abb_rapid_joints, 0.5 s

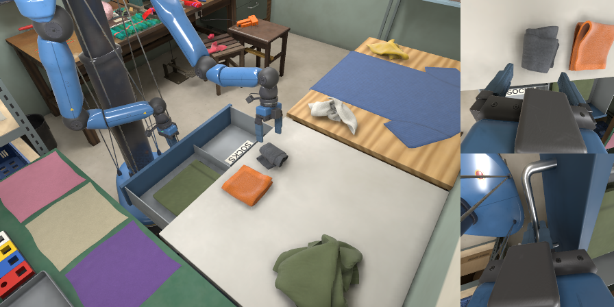R joints -61 -17 106 -12 -83 -27, 256 -2 55, 24 -1 -97, 97 -3 24, 12. L joints -1 33 76 13 -95 -7, 672 153 243, 22 -23 -95, -21 -96 18, 94. Torso joints 660. Base. Camera 1103 -615 1047, -44 53 -72, 79 61 -3
T_ROB_R: MoveAbsJ [-60.7,-16.9,105.8,-12.5,-82.5,-26.6], vmax, fine, tool0;
T_ROB_R: g_MoveTo 11.7;
T_ROB_L: MoveAbsJ [-1.2,32.8,76.3,12.8,-95.2,-7.0], vmax, fine, tool0;
T_ROB_L: g_MoveTo 94.0;
Set_torso [660.1];
Set_base [0.0,0.0,0.0];

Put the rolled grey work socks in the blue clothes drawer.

T_ROB_R: MoveAbsJ [-61.2,-17.1,105.8,-11.2,-83.1,-26.3], vmax, fine, tool0;
T_ROB_R: g_MoveTo 0.0;
T_ROB_L: MoveAbsJ [-1.6,41.3,60.8,14.2,-89.9,-7.5], vmax, fine, tool0;
Set_base [0.2,0.0,0.0];
